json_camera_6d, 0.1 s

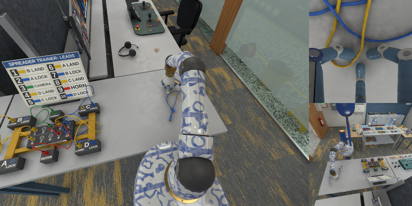R 99 -97 1025, 0 58 81, -93 29 -21, 23, tips 0 -20 132, 17 10 133, -16 10 132. Base. Camera 1585, 0 -58 -81
{"arm": {"position": [0.099, -0.097, 1.025], "rotation": [0.362, 0.758, -0.543, -0.932, 0.292, -0.213], "gripper": 0.023, "thumb": [0.000, -0.020, 0.132], "index": [0.017, 0.010, 0.133], "middle": [-0.016, 0.010, 0.132]}, "base": [0.000, 0.000, 0.000]}

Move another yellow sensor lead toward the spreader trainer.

{"arm": {"position": [0.099, -0.092, 1.032], "rotation": [0.362, 0.759, -0.542, -0.932, 0.293, -0.213], "gripper": 0.023, "thumb": [0.000, -0.020, 0.133], "index": [0.017, 0.010, 0.133], "middle": [-0.017, 0.010, 0.132]}, "base": [0.000, 0.000, 0.000]}
